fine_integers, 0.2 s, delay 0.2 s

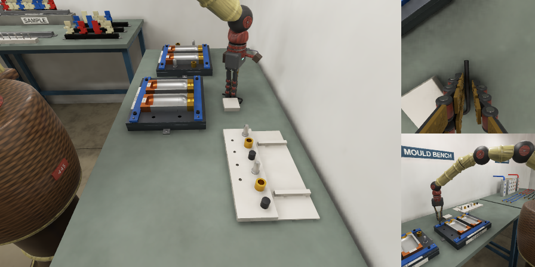R 688 442 19, 0 0 -100, 39 92 0, 13. Camera 629 -334 481, -7 74 -67, 100 9 -1
68848,44240,1927,-6219,-30783,12,1295

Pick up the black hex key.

68795,44203,1752,-6316,-30757,41,692
